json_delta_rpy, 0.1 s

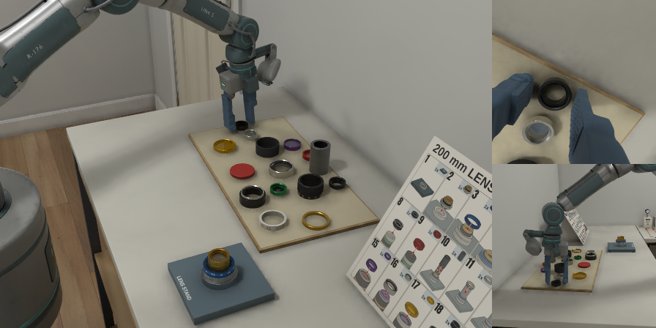R 721 230 32, 11 2 -99, 98 18 11, 47. Base. Camera 172 -1038 757, 33 78 -53, 92 -40 0

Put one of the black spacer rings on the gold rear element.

{"arm": {"position": {"x": 0.3, "y": 1.1, "z": -2.3}}}
